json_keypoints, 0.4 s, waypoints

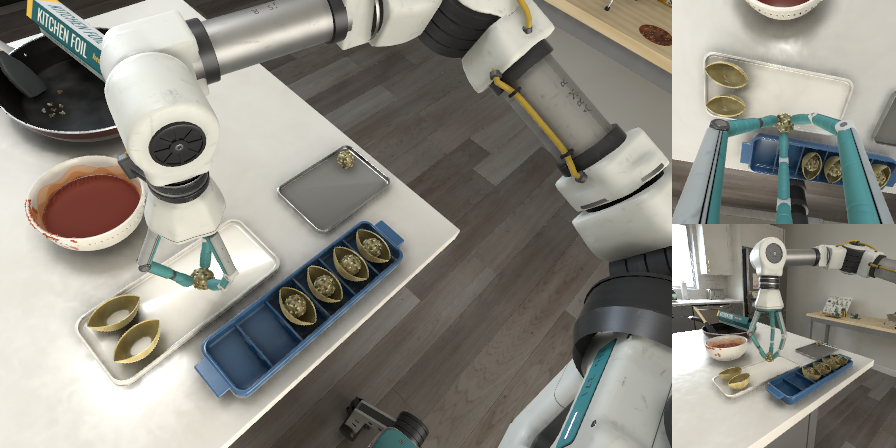R 504 95 79, -1 -1 -100, -42 -91 1, 23, tips 0 -18 199, 16 9 199, -15 8 199. Base. Camera 235 261 656, 27 -51 -81, -77 -62 14
{"arm": {"points": [504.6, 96.5, 199.2, 512.9, 114.9, 79.0, 495.0, 76.1, 79.4], "thumb": [0.0, -17.6, 199.1], "index": [16.3, 9.1, 199.1], "middle": [-14.9, 8.1, 199.5]}, "base": [0.0, 0.0, 0.000]}

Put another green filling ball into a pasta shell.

{"arm": {"points": [512.5, 192.9, 198.5, 518.9, 204.7, 78.4, 506.2, 180.3, 78.5], "thumb": [0.0, -15.2, 198.5], "index": [11.1, 7.0, 197.8], "middle": [-9.9, 6.1, 198.1]}, "base": [0.0, -0.2, 0.000]}
